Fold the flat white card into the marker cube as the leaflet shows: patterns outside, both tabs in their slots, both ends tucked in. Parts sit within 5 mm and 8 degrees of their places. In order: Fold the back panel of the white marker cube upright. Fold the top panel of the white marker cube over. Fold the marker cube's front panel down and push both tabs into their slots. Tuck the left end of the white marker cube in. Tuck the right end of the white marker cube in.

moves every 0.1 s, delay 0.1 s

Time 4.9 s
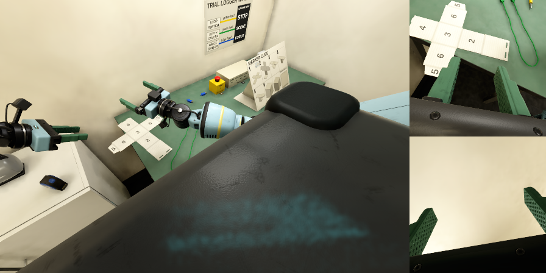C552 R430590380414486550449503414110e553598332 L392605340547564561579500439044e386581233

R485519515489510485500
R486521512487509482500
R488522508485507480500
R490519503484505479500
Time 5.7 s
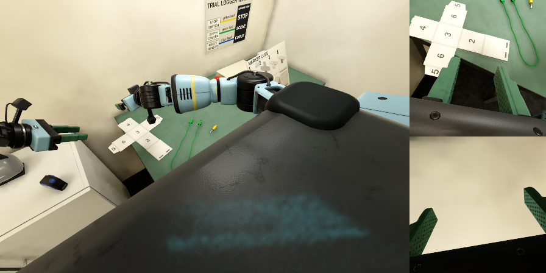C552 R421604386436552557434502425110e534569346 L392605340547564561579500439044e386581233

R503491484483499482500
R504491486486499487500
R503492489491499492500
R503496494495500495500
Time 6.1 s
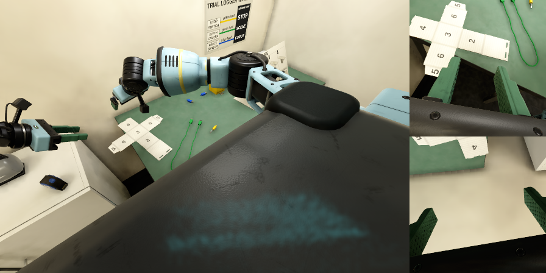C552 R422601380451576542435501424110e526556347 L392605340547564561579500439044e386581233

hold
hold
R499499500
R500498500 L500498500
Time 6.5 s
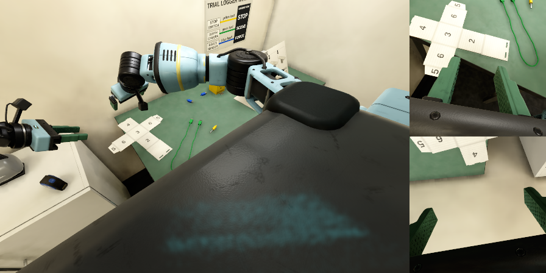C552 R423600378453579540435500424110e525555347 L392605340547564561579500439044e386581233

R500498500 Le498504499
R500498500 L500498500501499500500
Re501507507 Le493510499
R499495501e502507510 L499495501e490509500
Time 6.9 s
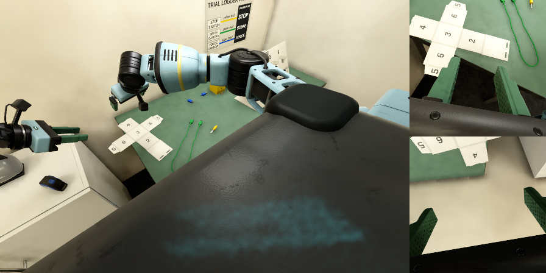C552 R424599377453579540435500424110e526555346 L393604339546564561580500440044e387581231

R501502500500500500500e502511512 Le488514501
Re502509512 Le487513501
Re500510511 L500496500e488514502
Re499512511 Le488516503
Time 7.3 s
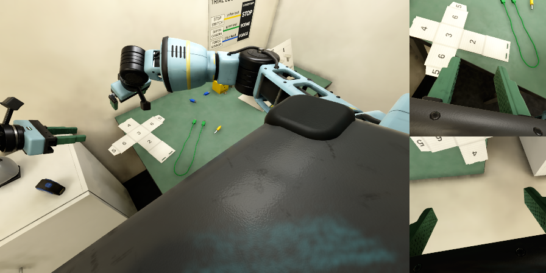C552 R429593371453579540435500424110e532553344 L398598332546564561580500440044e387581225

Re499514511 Le488517504
R499498500e498515510 Le489518505
Re497515509 Le489517506
Re497515509 Le490516506
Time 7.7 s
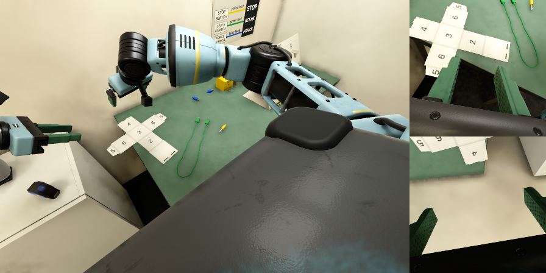C552 R434583364453579540435500424110e536549342 L403588326546564561580500440044e387579220

Re497514507 Le491515507
R500499500e497514506 L500499500e493515507
Re497514505 Le494514507
Re496512504 Le494512507
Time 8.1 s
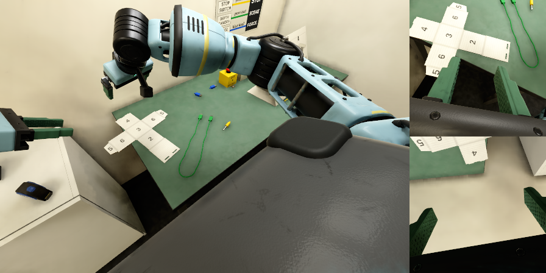C552 R438572359453579540435500424110e539545341 L407577321546564561580500440044e387575218

R499501500e496512504 L500500500e494512507
Re496512504 L500501500e495512507
Re496512503 Le496512507
Re496511502 Le496510507
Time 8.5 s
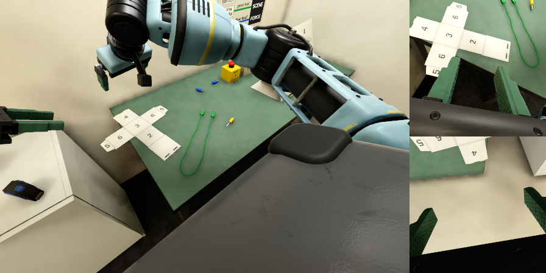C552 R440563356453579540436500424110e540541340 L409567318546564562580500440044e387571217

R500500500499500500500e496511502 L500500500e496510507
Re496511502 Le497510507
R500501501e496510502 L500501500e497509507
Re497509501 Le497508506
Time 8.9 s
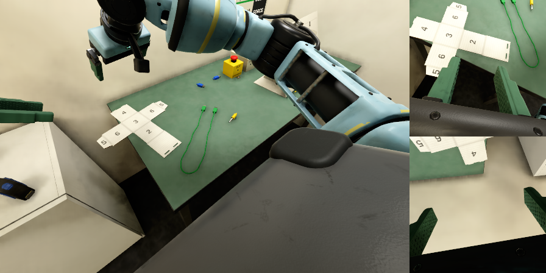C552 R442554354453579539436500423110e540537338 L411559316546564561580500440044e387567218

R500501500e497507501 Le498506505
Re498505500 Le499504504
R500501500 L500501500
Re499503500 Le500502502
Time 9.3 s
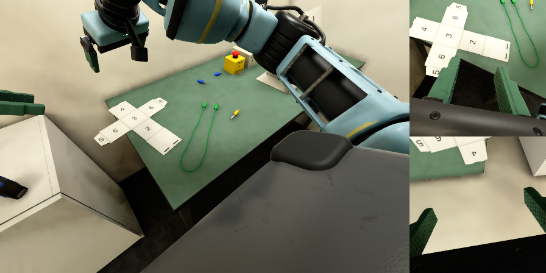C552 R443548353453579539436500423110e540534338 L412553314546564561580500440044e387564219

hold
hold
hold
R499506501499500499494
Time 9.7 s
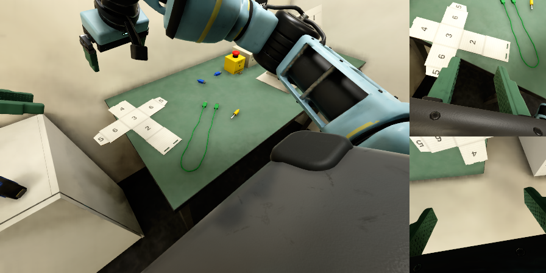C552 R443548353453579539436500423110e539535338 L412553314546564561580500440044e387564219

R498514502498500497500
R497525503496500495500
R496535505494500492500
R495543506492500490500
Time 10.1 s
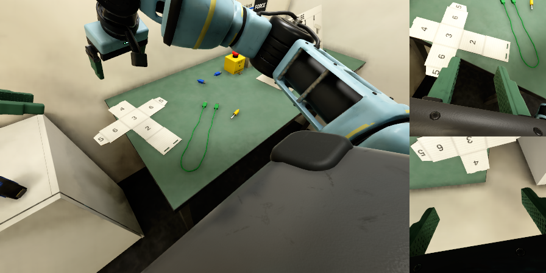C552 R442556354457583536436500423104e538536338 L412553314546564562580500440044e387564219

R495549506491500489500
R496551506491500489500
R497551505491500489500
R497552503491500489500
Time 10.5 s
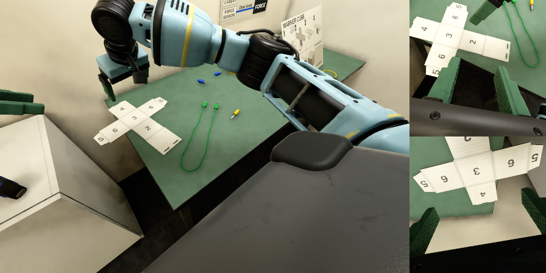C552 R440576357472593523436500423104e531543336 L412553314546564562580500440044e387564219

R498550503491500489500
R499551502491500488500
R500550501492500489500
R500544500492500491500
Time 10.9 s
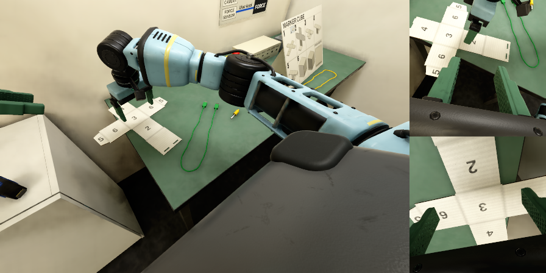C552 R439599358488599510436500423104e520551331 L412553314546564562580500440044e387564219

R501538499493500492500
R501526499496500494500
R501517500498500496500
R501507501499500498500
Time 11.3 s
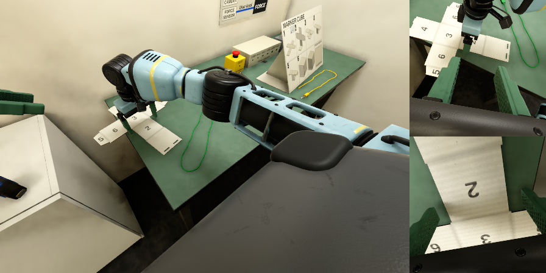C552 R439613358499600500436500423104e509556324 L412553314546564562580500440044e387564219

R500502500
hold
hold
hold
R499502502
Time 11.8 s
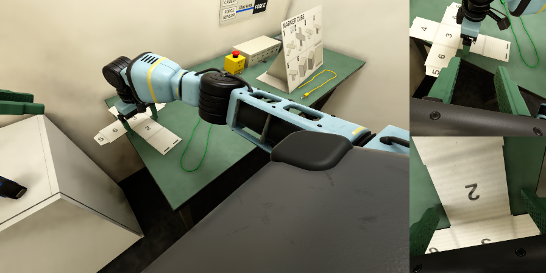C552 R439614358500600500436500423104e507556322 L412553314546564562580500440044e387564219

R499504503
R499505502
R499505502
R499505501
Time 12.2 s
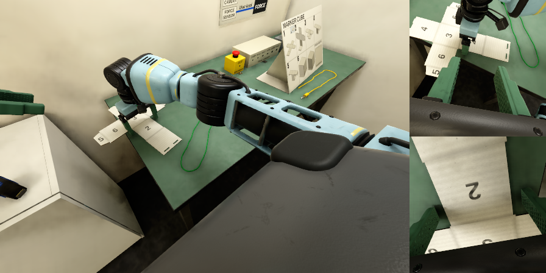C552 R439616359500600500436500423104e506556321 L412553314546564562580500440044e387564219

R500506501
R500506500
R500500500
hold
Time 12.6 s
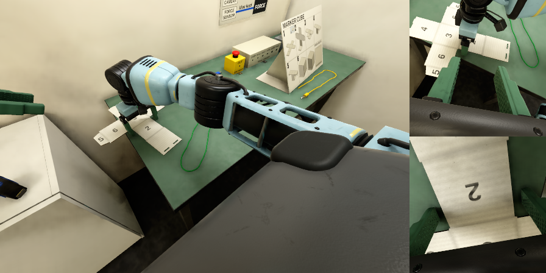C552 R438617359500600500436499423104e505557320 L412553314546564562580500440044e387564219

hold
hold
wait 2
R500500500500500500494
hold
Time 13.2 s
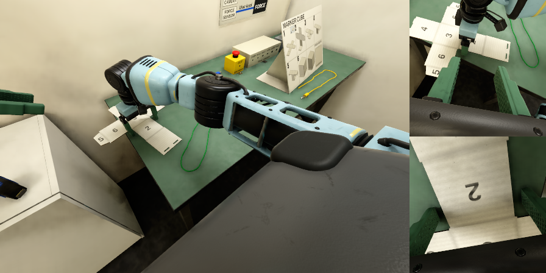C552 R438617359500600500436500423104e505557320 L412553314546564562580500440044e387564219

R500500500500500500494
R500500500500500500494
hold
R500500500500500500494
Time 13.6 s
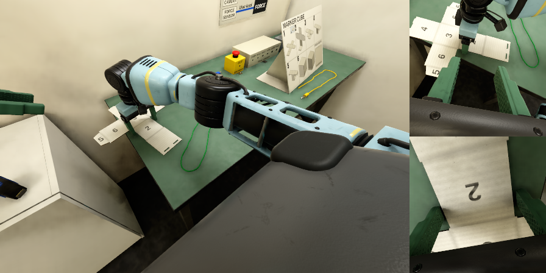C552 R438617359500600500436500423092e505557320 L412553314546564562580500440044e387564219

hold
R500500500500500500494
hold
hold
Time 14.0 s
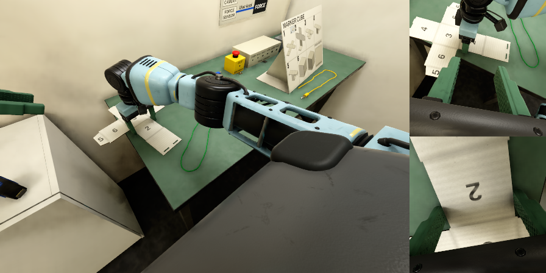C552 R438617359500600500436500423085e505557320 L412553314546564562580500440044e387564219

hold
R500500500500500500494
hold
hold
R500498500502500502490
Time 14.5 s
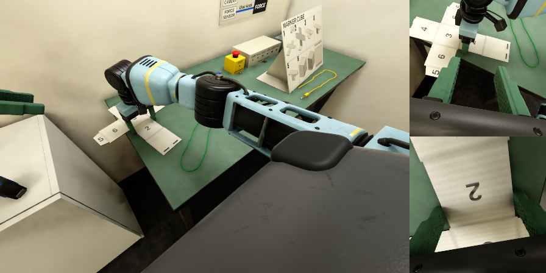C552 R438617359500600500436500423085e505557320 L412553314546564562580500440044e387564219

R500496500505500505500
R500494501507500509500
R500491501509501513500
R501489501512502515500
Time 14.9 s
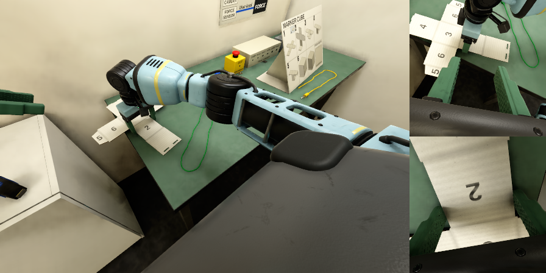C552 R438616359493600507436501423084e513558326 L412553314546564562580500440044e387564219

R503488502515503517500
R503487503517504519500
R504487503519506521500
R505486502521507522500
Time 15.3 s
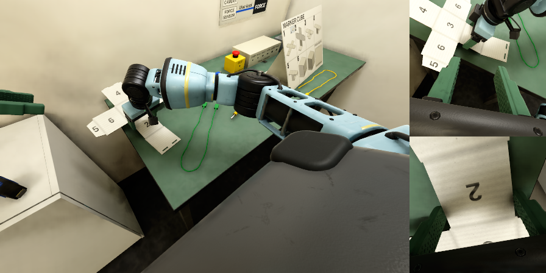C552 R440610360470591529432501427084e532562333 L412553314546564562580500440044e387564219

R506487501522508522500 L500502502500501500500
R507488499523507522500 L501504504500502500500
R507490496524506521500 L502508508501504499500
R508491494525504520500 L504511511501506499500
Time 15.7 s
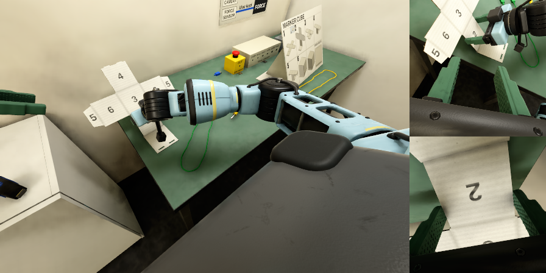C552 R443605361450564559424500435084e547569335 L412554315547564561579500439044e388564220

R508494491525502520500 L504514514501507499500
R509497489524501519500 L504515516502508498500
R508499489521500516500 L505516517502509498500
R506500491517500513500 L505517517502508499500
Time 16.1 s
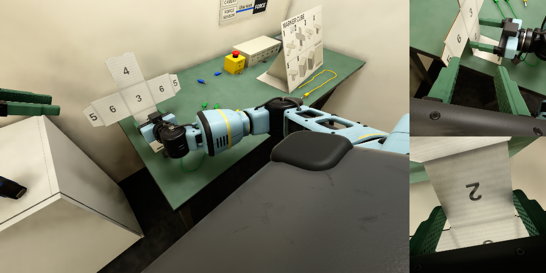C552 R446602357440523577421500438084e554580330 L413559321555562557572500431044e391566224

R504501495512500509500e501510494 L504516516502508499500
R502501497507500505500 L505517516501508498500
R501501499503500502500 L513519518501505499500
L522522519
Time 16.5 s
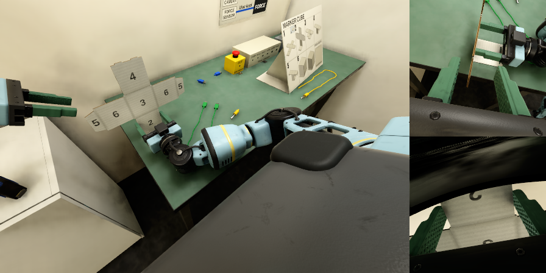C552 R448601354438499579421500438084e556586327 L416567328563559551563500422044e397565232

L524521518
L520518516500499500480
L513513511
L508509507500500500460
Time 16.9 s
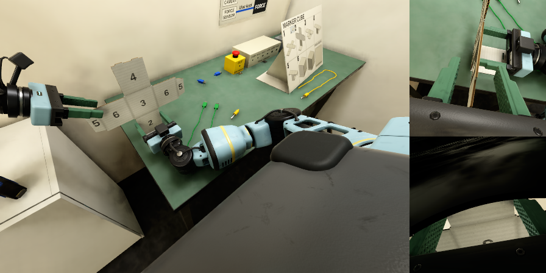C552 R448601354438498579421500438084e556586327 L425575336564558550562500421042e402568237

L504503503500500501473
hold
L500500500
hold
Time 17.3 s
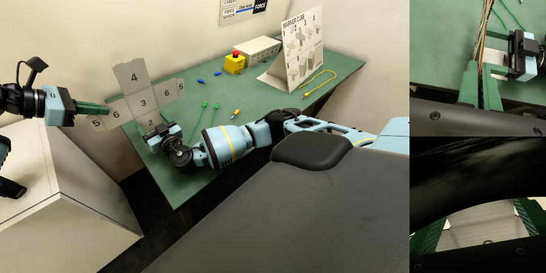C552 R449601354438498579421500438084e556586327 L427577338564559550562501421003e404569238

L499503500
L500506501
L500506501
hold
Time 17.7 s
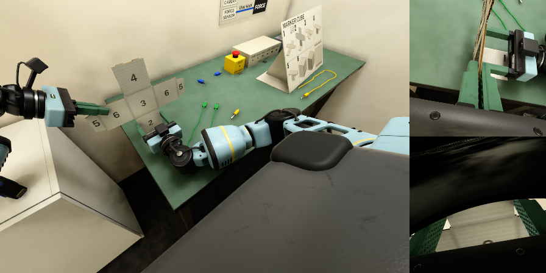C551 R448601354438498579421500438084e556586327 L427578338564558550561501421002e404569238

hold
R500501500500500500514
hold
hold
hold
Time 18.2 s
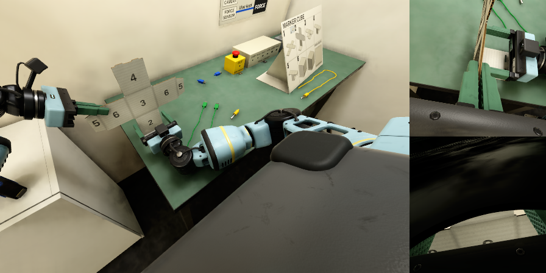C552 R449602354438499579421501438098e556586327 L427578338564558551562501421002e404569238

R501500499498500500512
R505500497496500500500
R513500494492501500500
R522499492486501499500 L502505498501500502500
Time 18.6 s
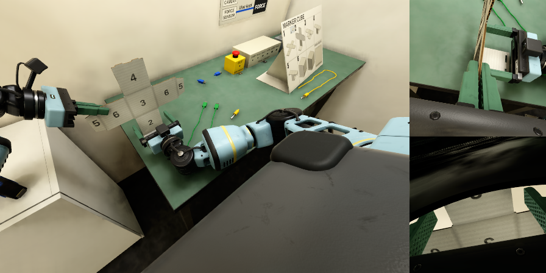C552 R450602353439502579421498439110e557586327 L427578338564558551562501421002e404569237

R530498493481501499500 L503506497504500505500
R536496494478501498500 L504506495507500507500
R539493496476501498500 L506507493510500510500
R539491498476501498500 L507508492513500513500
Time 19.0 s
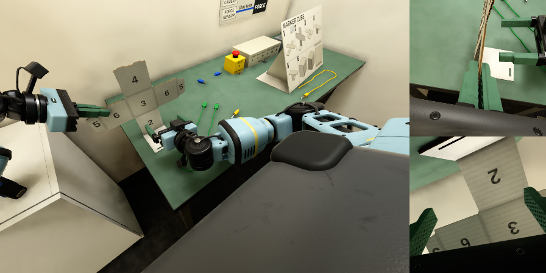C552 R464600349440526576420482443110e569581328 L428578336559557557562513423002e402573234

R538489499476501498500 L508510490516501515500
R538486500475501498500 L509512489518501516500e497527474
R537483501475503499500 L509514488519500517500
R535480502477506501500 L509516489519500518500
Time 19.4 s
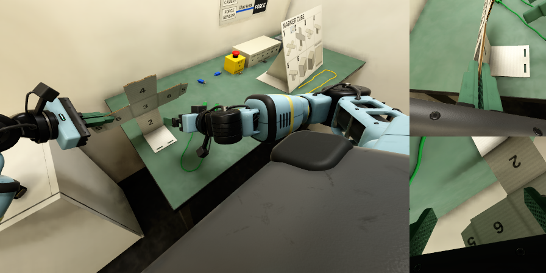C552 R481595348442553562419464454110e586568329 L431580332547550572556547431002e400582224

R532475504478509503500 L508517490519500518500
R528471506479512505500 L508518490518500518500
R519467507480513506500 L507519491518500518500
R508464505480514506500e502483502 L506520492518500518500
